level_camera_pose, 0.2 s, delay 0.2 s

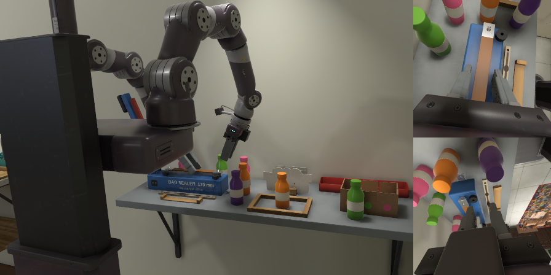R 52 308 1198, -38 91 16, -38 0 -92, 30. L -69 383 1313, 56 80 -23, -39 0 -92, 40. Base. Camera 472, -1 20 98, 100 6 0
R513577549462591516462500408030 L483596578556580477461500408040 B500500500

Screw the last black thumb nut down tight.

R511578551465593510481504402041 L482590578552582475455501411040
